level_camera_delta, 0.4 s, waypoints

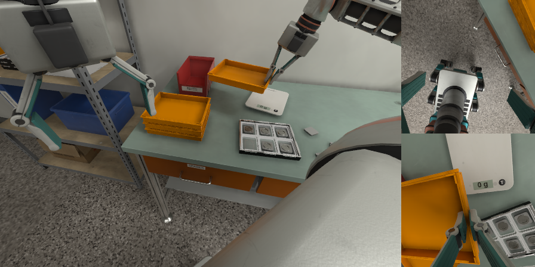R 268 292 604, -26 95 14, 84 30 -45, 7. L -161 196 217, 0 100 0, 84 0 55, 144. Camera 464, 0 70 72, 100 0 0

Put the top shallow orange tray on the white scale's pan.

R639582551500515498493 L500500500500500500500
